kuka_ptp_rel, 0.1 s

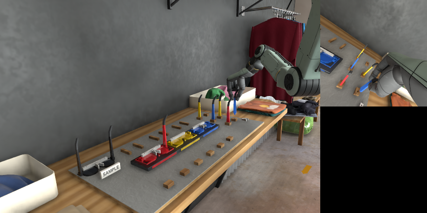R joints 29 16 94 27 -79 -42, 626 -183 142, 6 0 -100, 97 25 6, 0, tips 18 43 148, 26 65 151, 8 52 79, -13 50 71. Torso joints 774. Base. Camera -265 715 436, 86 -44 -26, -47 -88 -5

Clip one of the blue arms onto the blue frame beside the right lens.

PTP_REL {A1 0.07, A2 -0.03, A3 0.01, A4 0.04, A5 -0.01, A6 -0.06}
GRIP(0.2)
SET_middle({middle_x 0.0, middle_y 1.0, middle_z -0.9})
SET_ring({ring_x 0.0, ring_y 0.8, ring_z -1.5})
